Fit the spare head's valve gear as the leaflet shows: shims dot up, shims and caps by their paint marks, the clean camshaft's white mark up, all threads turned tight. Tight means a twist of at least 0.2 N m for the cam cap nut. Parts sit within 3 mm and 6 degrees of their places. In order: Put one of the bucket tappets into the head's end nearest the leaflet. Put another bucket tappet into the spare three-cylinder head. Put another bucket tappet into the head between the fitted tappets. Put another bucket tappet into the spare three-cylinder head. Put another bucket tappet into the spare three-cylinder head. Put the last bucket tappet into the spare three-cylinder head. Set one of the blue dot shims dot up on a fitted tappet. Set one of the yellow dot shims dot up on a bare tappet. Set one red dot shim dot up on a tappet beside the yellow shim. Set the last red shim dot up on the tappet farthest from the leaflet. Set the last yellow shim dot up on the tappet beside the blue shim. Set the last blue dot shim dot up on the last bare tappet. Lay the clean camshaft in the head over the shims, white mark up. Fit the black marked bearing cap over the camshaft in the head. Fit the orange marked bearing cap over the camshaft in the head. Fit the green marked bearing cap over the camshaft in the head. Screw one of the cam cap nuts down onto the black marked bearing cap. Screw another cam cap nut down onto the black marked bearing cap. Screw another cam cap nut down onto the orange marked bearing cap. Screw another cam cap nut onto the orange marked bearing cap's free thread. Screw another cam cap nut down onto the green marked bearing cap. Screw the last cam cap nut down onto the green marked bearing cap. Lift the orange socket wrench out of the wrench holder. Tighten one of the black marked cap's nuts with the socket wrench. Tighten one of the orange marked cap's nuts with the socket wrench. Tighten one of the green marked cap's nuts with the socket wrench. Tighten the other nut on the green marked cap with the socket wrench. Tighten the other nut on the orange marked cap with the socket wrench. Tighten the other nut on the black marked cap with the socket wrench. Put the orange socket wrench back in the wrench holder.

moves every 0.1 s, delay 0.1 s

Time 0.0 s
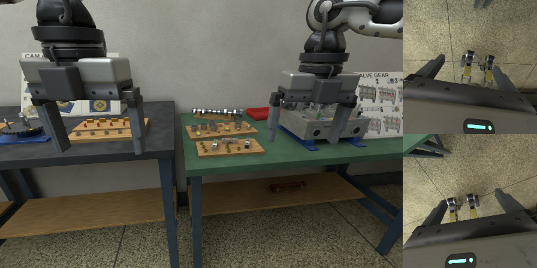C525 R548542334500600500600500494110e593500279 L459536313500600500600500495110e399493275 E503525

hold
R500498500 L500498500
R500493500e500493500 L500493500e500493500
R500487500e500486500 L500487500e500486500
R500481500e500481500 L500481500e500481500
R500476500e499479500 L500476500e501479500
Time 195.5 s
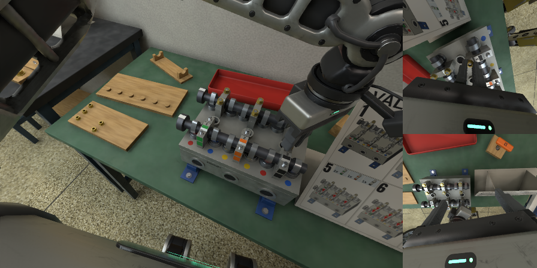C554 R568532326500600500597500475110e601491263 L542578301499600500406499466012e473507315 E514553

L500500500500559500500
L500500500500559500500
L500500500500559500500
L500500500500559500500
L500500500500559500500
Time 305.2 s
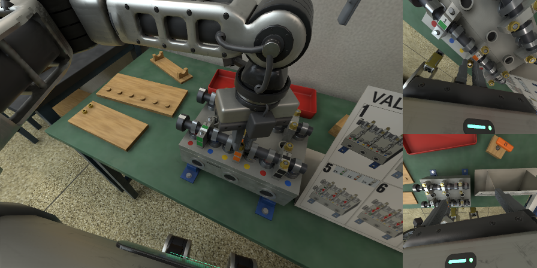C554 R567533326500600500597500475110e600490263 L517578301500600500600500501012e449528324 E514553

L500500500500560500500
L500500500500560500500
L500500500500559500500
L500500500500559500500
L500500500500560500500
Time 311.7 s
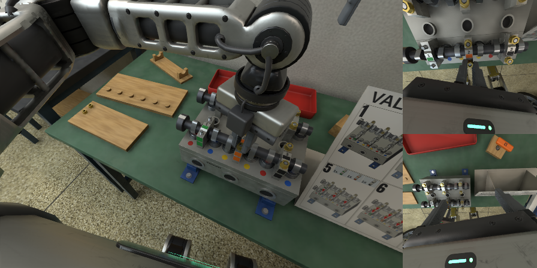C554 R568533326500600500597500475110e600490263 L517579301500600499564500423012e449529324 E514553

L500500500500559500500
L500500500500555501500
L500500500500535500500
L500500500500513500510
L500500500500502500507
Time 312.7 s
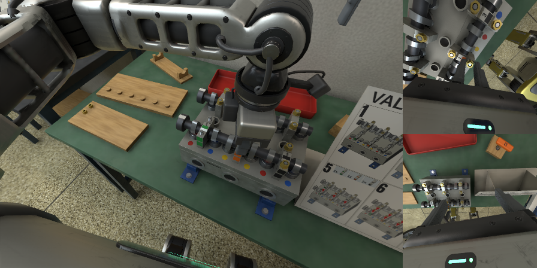C554 R568533326500600500597500475110e600490263 L518579301500600500490500400019e449530324 E514553

L500500500500443500500
L500500500500441500500
L500500500500441500500
L500500500500441500500
L500500500500441500500
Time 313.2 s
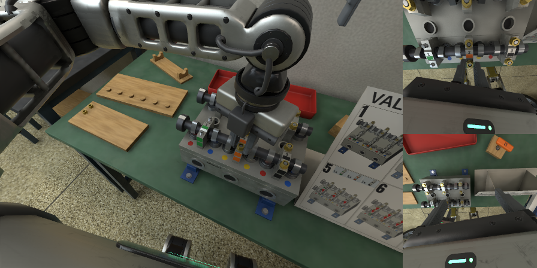C554 R568533326500600500597500475110e600490263 L517579301500600500581500442019e449529324 E514553

L500500500500441500500
L500500500500442500500
L500500500500442500500e499495500
L500500500500441500500
L500499500500441500500
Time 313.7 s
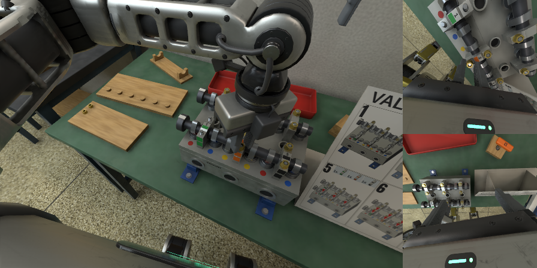C554 R568533326500600500597500475110e600490263 L517579301500600500589500545019e449528324 E514553

L500499500500441499500
L500500500500441499500
L500501500500441500500
L500500500500442500500
L500500500500442500500
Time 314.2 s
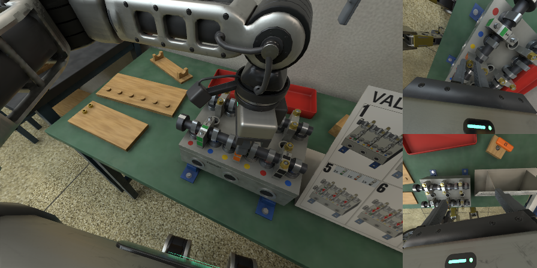C554 R568532326500600500597500475110e600490263 L517579301500600500501500600019e449526324 E514553

L500500500500441500500
L500500500500441500500
L500500500500441500500
L500500500500441500500e499494500
L500500500500441500500
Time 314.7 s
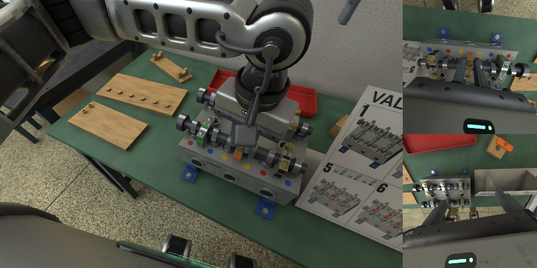C554 R567532326500600500597500475110e600490263 L517579301500600500412500547019e449525324 E514553

L500500500500442500500
L500500500500446500500
L500500500500465500500
hold
hold
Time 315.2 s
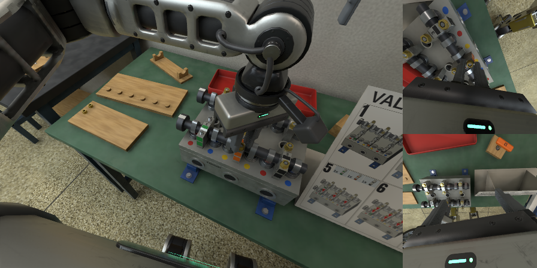C554 R567532326500600500597500475110e600490263 L517579301500600500406500465019e449523324 E514553

L500500500500500500500
hold
hold
L500500500500500500489
hold
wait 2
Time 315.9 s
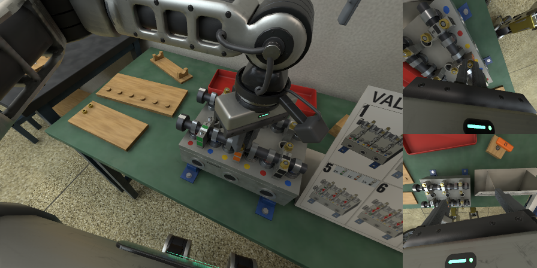C554 R568532326500600500597500475110e600490263 L517579301500600500407500464012e449523324 E514553

L500500500500504500500
L500500500500525500496
L500500500500546500500
L500500500500556500500
L500500500500558500500
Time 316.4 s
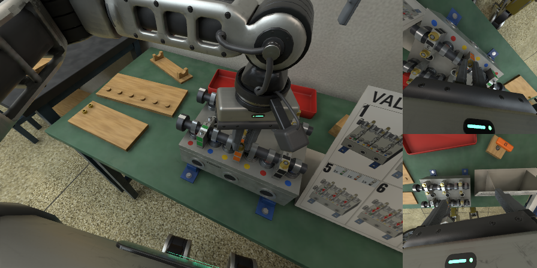C554 R568532326500600500597500475110e600490263 L517579301500600500400500509012e449524324 E514553

L500500500500559500500
L500500500500559500500
L500500500500559500500
L500500500500559500500
L500500500500559500500
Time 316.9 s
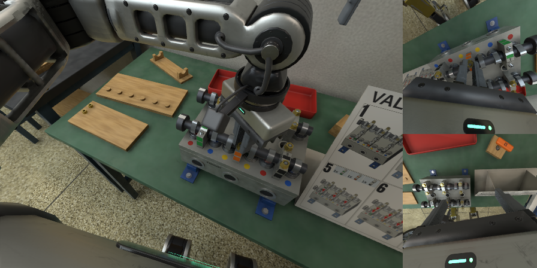C554 R568532326500600500597500475110e600490263 L517579301500600500462500593012e449526324 E514553

L500500500500559500500
L500500500500558500500
L500500500500558500500
L500500500500559500500
L500500500500559500500
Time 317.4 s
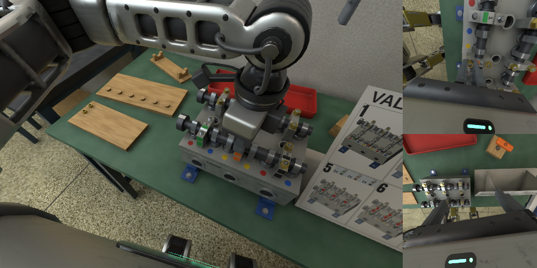C554 R568532326500600500597500475110e600490263 L517579301500600500564500577012e449528324 E514553

L500500500501559500500
L500500500501559500500
L500500500500559500500
L500500500500559500500
L500500500500559500500
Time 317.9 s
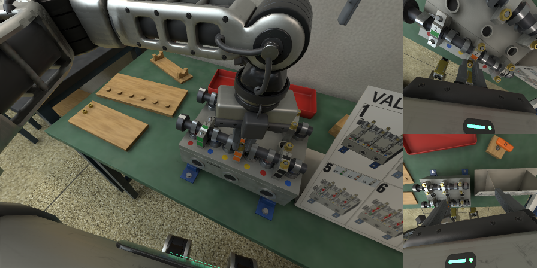C554 R568532326500600500597500475110e600490263 L517579301500600500598500478012e449529324 E514553

L500500500500559500500
L500500500500558500500
L500500500500558500500
L500500500500559500500
L500500500501555500500e501498500
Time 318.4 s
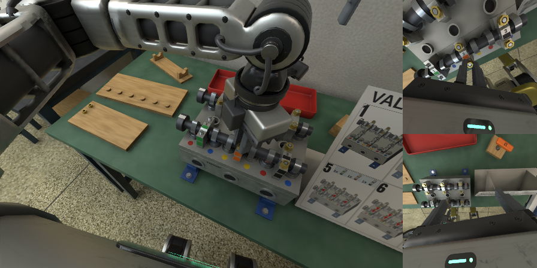C554 R568532326500600500597500475110e600490263 L517579301500600500526499403012e449530324 E514553

L500500500501535500500
L500500500500513500510
L500500500500502500507
hold
hold
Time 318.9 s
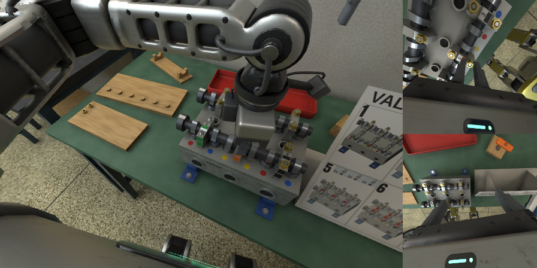C554 R567533326500600500597500475110e600490263 L517579301500600500484500401019e449530324 E514553

L500500500500496500500
L500500500500476500500
L500500500500454500500
L500500500500443500500
L500500500500441500500
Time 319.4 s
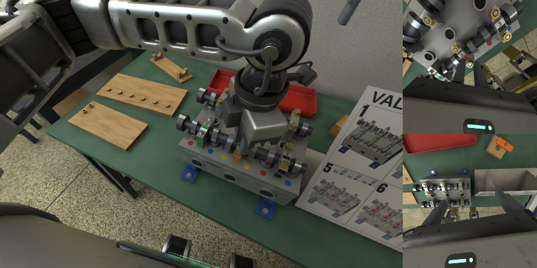C554 R568533326500600500597500475110e600490263 L517579301500600500529500404019e449529324 E514553

L500500500500441500500
L500500500500441500500
L500500500499441500500e498494500
L500500500500442500500
L500500500500442500500
